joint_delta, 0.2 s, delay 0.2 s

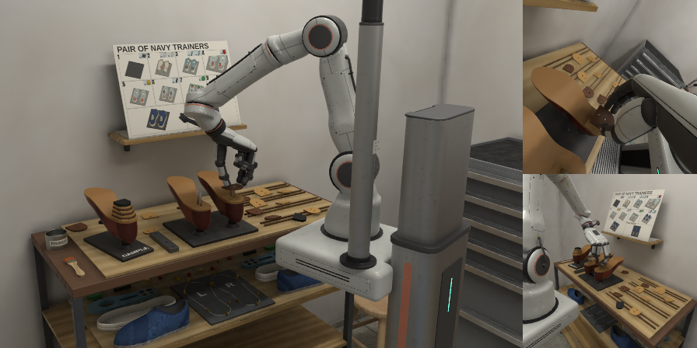R joints -22 9 116 -60 93 106, 485 31 179, 0 -1 -100, -14 -99 1, 35, tips 22 44 176, 33 99 177, 9 100 178, -14 60 80, -31 60 72. Torso joints 530. Base. Camera -719 1252 717, 64 -72 -29, -75 -67 0

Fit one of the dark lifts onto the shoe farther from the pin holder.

R500503503502493507485t501510497i500500500m500492498r500500500l501499500
